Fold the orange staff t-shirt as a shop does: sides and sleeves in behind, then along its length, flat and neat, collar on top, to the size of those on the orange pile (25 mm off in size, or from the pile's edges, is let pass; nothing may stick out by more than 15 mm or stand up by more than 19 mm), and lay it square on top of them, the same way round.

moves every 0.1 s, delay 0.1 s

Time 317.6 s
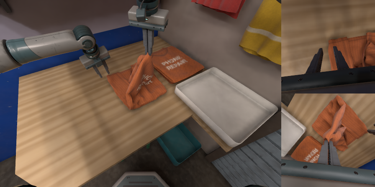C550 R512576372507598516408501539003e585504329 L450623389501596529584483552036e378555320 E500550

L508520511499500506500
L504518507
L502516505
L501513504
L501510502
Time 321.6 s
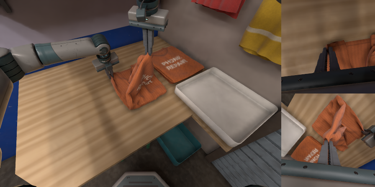C550 R512576373507598516408500539003e585504329 L455634397495596527585490552006e391560327 E500550

hold
hold
L500502499
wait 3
R502497499500502501500 L501500499
R503496498501504501500 L501499500501499499500
R505493497501506501500 L501497500
R507491496501508502500 L502494500502500498500
R509489494501510502500 L502491500502500497500
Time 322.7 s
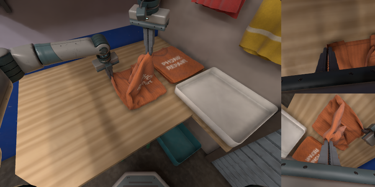C550 R512575372507598516410499543003e586504328 L455634397496596528585489552005e390560327 E500550

R511487493501512502500 L502488501503500496500
R512484491502514503500 L503485502503500495500
R514482490502516503500e512486489 L503483503504500495500
R515480488502518504500 L504481503504500494500
R516479487502520504500 L504479504504499494500
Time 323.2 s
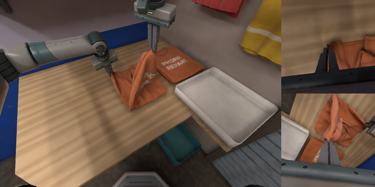C550 R517570370506598517418495557003e590500325 L456630398501595531584482551005e388559326 E500550

R516477486503521504500 L504478504504499493500
R516477485503521503500 L505477505504500493500
R517476484503522503500 L505475505506500491500
R516476482503522503500 L505474506508500489500
R517474481504523503500 L504472506510499487500
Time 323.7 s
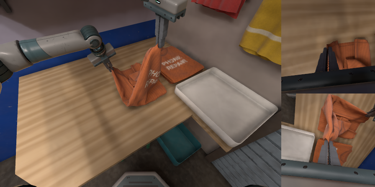C550 R522562365507598519437489577003e596494320 L457621400509593537582472551005e384557324 E500550

R517474479504524502500 L505471507511499486500
R517473479504524502500 L505470508511499485500
R517473478504524502500e508478478 L505469508511499485500
R517473478504524502500 L505468509511499485500
R518473477504524502500 L505466510511500485500
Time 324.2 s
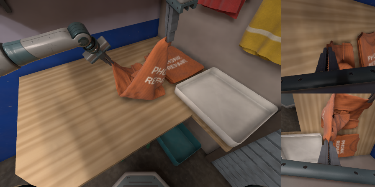C550 R529552357510597522464483592003e601486312 L459611403525584549574451546005e376558318 E500550

R518473476505524502500 L505466510511500485500
R517474476505524502500 L505466511511499485500e487503488
R516475476505524502500 L505466511511499485500
R516476476504524502500 L505466511511499485500
R515477476505523501500 L504466512511499486500
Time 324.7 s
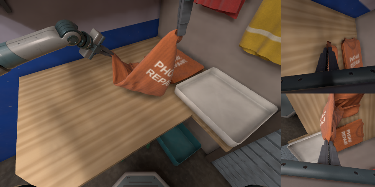C550 R535543349515596525495476597003e604478302 L461599408539570560562432539005e370560313 E500550

R514478475505522500500 L504466512511499486500
R514478475506522499500e496479475 L503466513510499486500
R513479475506521498500 L502465514510499486500
R512480474506521498500 L502465516510499485500
R511480474506521498500 L502465517510499485500
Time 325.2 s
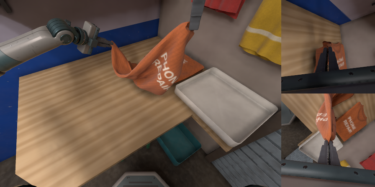C550 R540535340523594526522469592003e605470293 L462586413549553569548417530005e367562309 E500550

R511481475506521498500 L501466517510499486500
R511482475506521498500 L501466517510499486500
R511483475506521498500 L501468516510499486500
R511484475506521498500 L500468516510499486500
R510486476506520498500e489484478 L500470515509499487500
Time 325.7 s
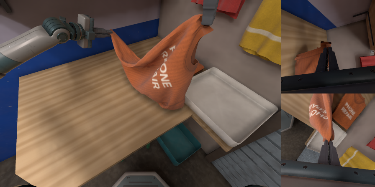C550 R544528331532591526545461580003e602463284 L462574420557535575531407519005e367565308 E500550

R510487477505519497500 L500471514508498488500
R509488478504518497500 L500473513507498490500
R509488479503517497500 L500474512507498491500
R508490481503515497500 L500477512506499492500
R507491482503514497500 L499479511506499492500
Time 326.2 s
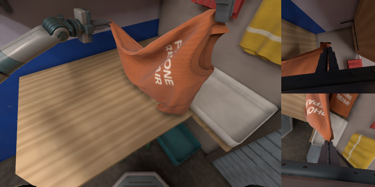C550 R548523323541588522562455564003e599458276 L462563426559519578517402511005e368568309 E500550

R507492484503513497500 L499481509505499493500
R506493485503512497500 L499483508505498493500
R505494486503511497500 L499485507504498494500
R505495488502509497500 L500487506504499494500
R505495489502508498500 L500489505503499495500
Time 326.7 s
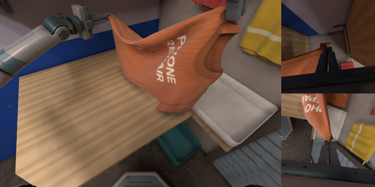C550 R549521318548586519569450552003e595454271 L461557429559509580508400505005e370571310 E500550

R504496491501507498500 L500490504503499496500
R503497492501506499500 L500492503502499497500
R503497494501505499500 L500493503
L500495502502500498500
L501496500501500499500
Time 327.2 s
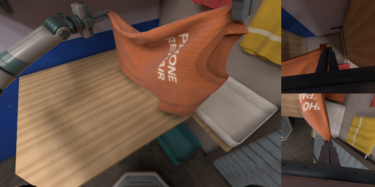C550 R550520315551584516572448545003e593453269 L461554431559504581504400502004e371573311 E500550

hold
R501499498
hold
hold
hold
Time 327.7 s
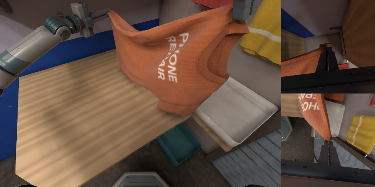C550 R551520315552584515572447545003e593453269 L461554432559503581503400502004e372573311 E500550

hold
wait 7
L500498500
R501500498 L499498502
L497498504
R502500498 L496498506
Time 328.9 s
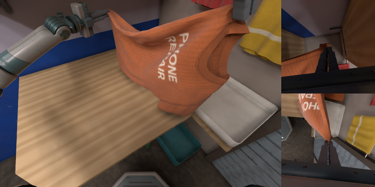C550 R551520315552584515572447545003e593453269 L461554432559503581503400502004e372572311 E500550

R502500498501500500500e499499498 L496498507
R502500497 L496497507
L497497507
L496498507
R501500498 L496497506
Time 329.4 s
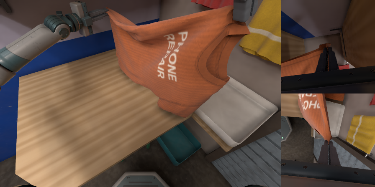C550 R551520314552584516572447544003e593452267 L459554435559503581503400502004e372569312 E500550

L497498505
hold
R502500498
hold
hold
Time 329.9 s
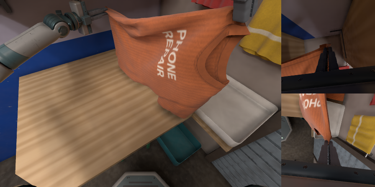C550 R551520314552584516572447544003e593452267 L458553437559503581503400502004e372567313 E500550

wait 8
L500498499
L500499501500501499500
L499498502
L498499502
L498498502
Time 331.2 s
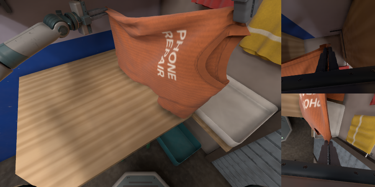C550 R551520314552584516572447544003e593452267 L457553437559503580503400502004e371565313 E500550

L498499502
L498499502
L498498503
hold
hold
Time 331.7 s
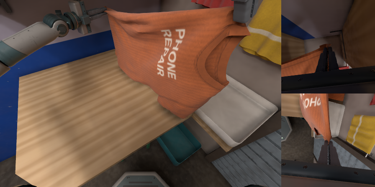C550 R551520314552584516572447544003e593452267 L456554439560503580502400502004e371562313 E500550

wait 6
R501499499
hold
R501499500 L501499499 B499501499
R502499501 L501499500 B498502499
R502499502 B497502498
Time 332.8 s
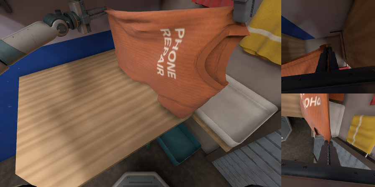C550 R551520314552584516572447544003e593452267 L456554439560503580502400502004e371562313 E500550

R502499503500499500500 L500498501 B497503498
R503499504 L501498502500499500500 B496504497
R504499506 L500498503 B496504497
R504499507 L500499504 B495504496
R505499508501499500500 L499498504501498500500 B494505496
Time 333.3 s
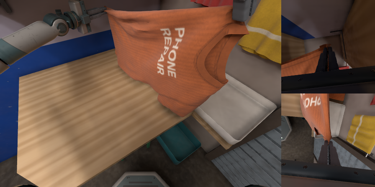C550 R551520316552584516572447545003e593453269 L456554440559503580503400502004e372561314 E500550

R505499509 L500498505 B493507495
R504499509 L498498505 B493507495
R504499511500498500500 L498498506500498500500 B493507494
R505499512 L498499507500498500500 B492507494
R507500513500498500500 L500499507500498500500 B491508493
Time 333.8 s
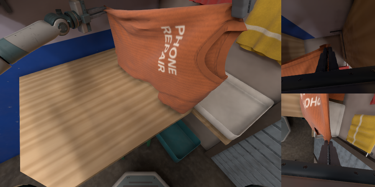C550 R553520320552584517571447546003e594454271 L455554443558503581503400502004e373561315 E500550

R506499513 L498498508500498500500 B491509493
R506499514501498500500 L497497508501498500500 B491510493
R505499516e501504509 L496498509501497500500 B490510492
R506499517500498500500 L497499509 B489510492
R507499517501498500500 L497499509500497500500 B489510492
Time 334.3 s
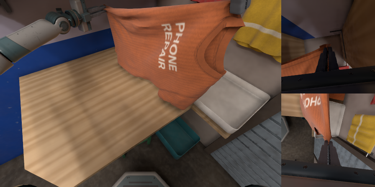C550 R555520326551584518570447548003e596456274 L454553446556503583503400502004e375561316 E500550

R507499518501497500500 L497498509500497500500 B489511492
R506499519 L497499510500497500500 B488511491
R506499520500497500500 L496499511500497499500 B488512490
R506499520 L496499511500497499500 B488512490
R507499520500497500500 L496498511500497500500 B487512491
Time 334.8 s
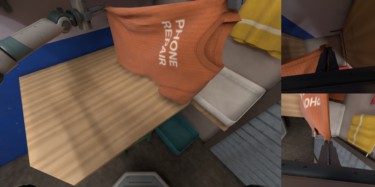C550 R557520333550584520569447550003e597458277 L452554450553503585503400502004e377561318 E500550

R506499521 L495499512500497500500 B487512491
R507499521501497500500 L496497511501497500500 B487512490
R506499521e499505511 L495498511501497500500 B487513490
R506500522501497500500 L495499512500497500500 B487513490
R505499522 L495498512500497500500 B487513490
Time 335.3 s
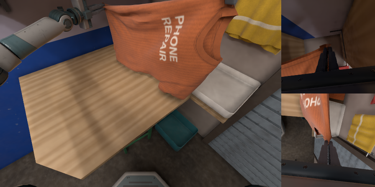C550 R559520342549584521567447552003e598460282 L450554455550503586502400502004e380561320 E500550

R505498522501497500500 L495498512500497500500 B487512490
R506499522500497500500 L496498511500497500500 B486512490
R506499522500497500500 L495498511501497500500 B487512490
R506499521500497499500 L495498511501497500500 B487513490
R505499522501497499500 L494499511501497500500 B487513490
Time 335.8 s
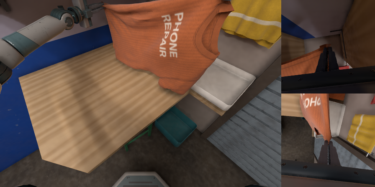C550 R560520351549584523565448555003e597462286 L448554460547503588503400502004e383559322 E500550

R504499522 L494499511500497500500 B487512490
R504499521501498500500 L494498510500497500500 B487512490
R505499520501498500500 L495498510500497500500 B488512491
R505499520501497500500 L496498510500497500500 B488512491
R504499520e496505510 L495498510500497500500 B488511491
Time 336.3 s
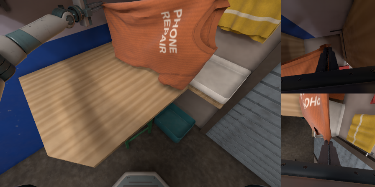C550 R562520359548584525563447557003e597465290 L446554465544503590503400502004e386557325 E500550

R504499520500498500500 L496498509500497500500 B488511491
R504498518500498500500 L495498508 B489510492
R503499518500498500500 L495498507501497500500 B490510492
R502499517501498500500 L495499508 B490510492
R503499517501498500500 L497499508501497500500 B490510492
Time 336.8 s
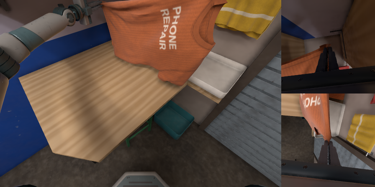C550 R563520367548584526561447559003e596466293 L443554469541503591503400503004e389556327 E500550

R502499515501498500500 L496499507 B491509493
R503499514 L496498505500498499500 B491508494
R503499514500498500500 L496498505500498499500 B492507494
R503499513500498500500 L497499505500498499500 B492507494
R502498512 L498497504 B493507495
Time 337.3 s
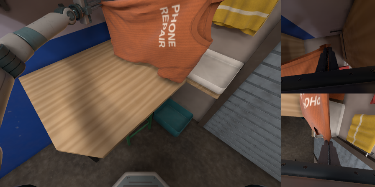C550 R564520374547584527560447560003e595468296 L441554473539503592502400503004e392557328 E500550

R502499511 L498498504500498500500 B493506495
R501499509501499500500 L497497502 B494505496
R502499508 L498498502 B495505496
R502500507501499500500 L499497501501499500500 B496505497
R501499506500499500500 L499499501 B496504497
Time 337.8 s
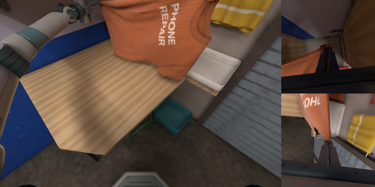C550 R564520378546584529559447561003e593470299 L440554475537503593502400503004e394558329 E500550

R501499505500499500500 L499499501501499500500 B497503497
R501498503 B498502498
L501498499500499500500 B498501499
R501499501
R501499500
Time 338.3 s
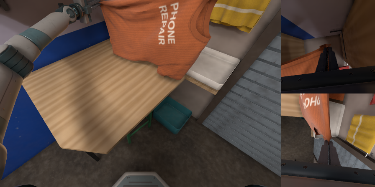C550 R564520381546584529558447562003e593470300 L439554476537503593502400502004e396559330 E500550

hold
hold
hold
hold
hold
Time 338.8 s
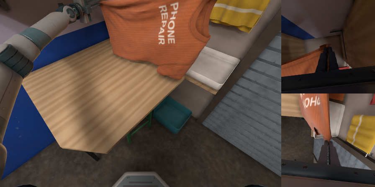C550 R564520381546584529558447562003e593471300 L439554476536503593502400503004e396559330 E500550

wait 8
R499501496 L500499495500499501500
R496503494500500500500 L497500492500498501500e493495497
R492506490 L494502488499498501500
R489508487499500500500 L491503485499499501500
R486510484 L487505483498499502500
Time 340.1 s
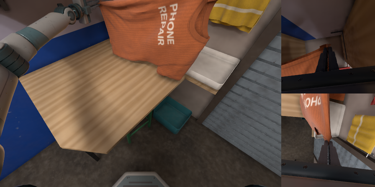C550 R563522380546584529558447562003e593470300 L438555475535504594503400503004e394558329 E500550

R484513482 L484507481498500502500
R481516479498501500500 L482509478497500503500
R479519476 L479510476497500503500
R476522473498501500500 L477512474496500504500
R475524472498501500500 L476513473496500504500
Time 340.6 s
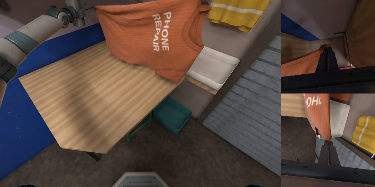C550 R556528373546584527558448563003e591470300 L431558468534509594506400507004e385559324 E500550

R474526471498501500500 L476514473496500504500
R475526471498501500500 L476515473495500504500
R475527472498501500500e483500506 L476517474495500504500
R476528472497501500500e482500506 L477517474495500504500
R476529472 L478518475495500505500
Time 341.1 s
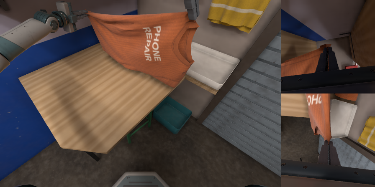C550 R546538363547584525558449563003e587469301 L421564459534516593511401513004e374560316 E500550

R477529472497501500500 L479517476496500505500
R478530472 L479518477496500505500
R478531473498502500500 L480519477495500504500
R478532473498502501500 L480520477495500504500
R478532474497502501500 L480520478495500504500
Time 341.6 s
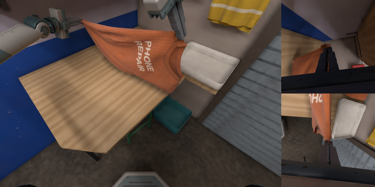C550 R537549353548585522558450564003e580469303 L412572451532524592517403519004e366560308 E500550

R479533474 L481520479495500504500
R479533475497501500500 L482521479495500504500
R480534475e474508512 L482522479495500505500
R480534475498501500500e473508511 L482522479495500505500
R480534475498501500500 L482522479495500505500
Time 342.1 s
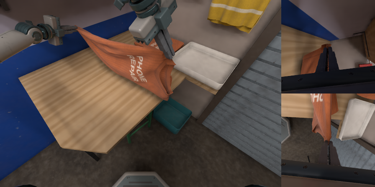C550 R528562344549585519559452565003e572472307 L405580443531531590522406525004e360561301 E500550

R480535475 L482522480495500504500
R479535475497501501500 L483522480495500504500
R479534475 L482523480495500504500
R479534475497501501500 L482523480496500505500
R480534475498501500500 L482523480495500505500
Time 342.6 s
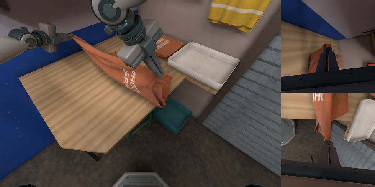C550 R520576335549586516560454565003e562475311 L397589436529538588527409531004e356561295 E500550

R480534475498501500500 L483523480495501505500
R480534475498501500500e466516510 L483523480495500505500
R480534475e466517509 L483523480495501504500
R480534475498501501500e466518509 L483523480495500504500
R480535475498501501500e466520509 L483523479495501504500
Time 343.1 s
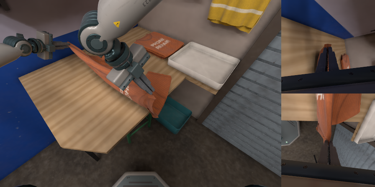C550 R512589326549586513560455566003e550480315 L390599429527545585533413536004e352561289 E500550

R480534476 L484523480495501504500
R481534476498500501500 L484523480495501505500
R481532477498500500500 L485522481495501504500
R482531478 L486521482495501504500
R484529480498501500500 L487520484495500504500
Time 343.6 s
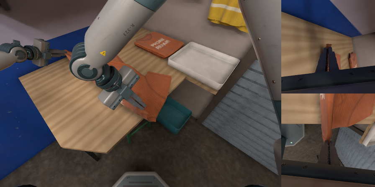C550 R505602317549586511561457567003e537488318 L384608422526552582538417541004e349562284 E500550

R485527481e480527511 L488518485496500503500
R487524483498501501500e487532516 L490517486496500503500
R488521484e493537520 L492515487496501503500
R490519486e495538520 L493513489
R491517488e494532515 L493511490497501502500
